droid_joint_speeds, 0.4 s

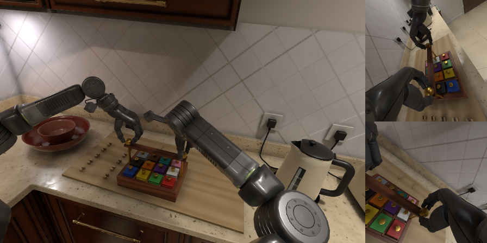R joints 105 32 -78 94 69 -90 61, 554 -115 170, 0 0 -100, 100 -2 0, 22, tips 16 29 124, 24 65 126, 6 66 126, -11 42 56, -22 41 51. L joints 103 31 -77 73 109 -77 -25, 558 98 169, -1 1 -100, -36 93 1, 23, tips 16 -27 124, 24 -66 125, 6 -66 125, -10 -43 56, -22 -42 51. Torso joints 275. Base. Camera 46 -227 588, 85 20 -49, 28 -96 8

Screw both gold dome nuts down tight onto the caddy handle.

[-0.27, 0.11, 0.37, -0.43, 0.90, 0.43, -2.32, 0.74, 0.000, 0.000, 0.000, 0.002, 0.003, -0.002, 0.000, 0.002, -0.002, 0.000, 0.000, 0.000, 0.000, 0.000, 0.000, 0.36, 0.08, -0.46, 0.67, -0.96, 0.14, 2.45, 0.75, 0.000, 0.000, 0.000, 0.000, 0.003, 0.000, 0.000, 0.000, 0.000, 0.000, 0.000, 0.000, 0.000, 0.000, 0.000, -0.001, 0.000, 0.000, 0.000]
